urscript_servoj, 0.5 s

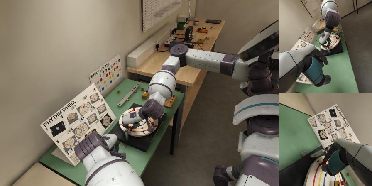R joints 113 18 -105 112 33 -85 76, 679 99 94, 22 -29 -93, 93 36 11, 2, tips 21 41 153, 24 72 155, 9 54 83. L joints 96 83 -68 112 111 -62 -43, 598 388 215, 1 0 -100, -42 91 0, 42, tips 22 -27 153, 34 -89 154, 9 -89 154. Torso joints 445. Base. Camera 246 748 923, 39 -70 -60, -89 -46 -4
servoj([1.9684, 0.3154, -1.8331, 1.9520, 0.5820, -1.4895, 1.3260]) # right
rq_move(251) # right
set_thumb([0.021, 0.041, 0.153]) # right
set_index([0.024, 0.072, 0.155]) # right
set_middle([0.009, 0.054, 0.083]) # right
servoj([1.6690, 1.4459, -1.1941, 1.9567, 1.9455, -1.0840, -0.7430]) # left
rq_move(164) # left
set_thumb([0.022, -0.027, 0.153]) # left
set_index([0.034, -0.089, 0.154]) # left
set_middle([0.009, -0.089, 0.154]) # left
set_torso([0.445])
set_base([0.000, 0.000, 0.0000])

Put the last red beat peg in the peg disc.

servoj([1.9576, 0.3121, -1.8378, 1.9450, 0.5703, -1.4863, 1.3288]) # right
rq_move(255) # right
set_thumb([0.021, 0.045, 0.152]) # right
set_index([0.025, 0.068, 0.153]) # right
set_middle([0.009, 0.055, 0.083]) # right
set_thumb([0.022, -0.026, 0.153]) # left
set_middle([0.009, -0.090, 0.154]) # left
set_base([0.000, 0.000, -0.0002])
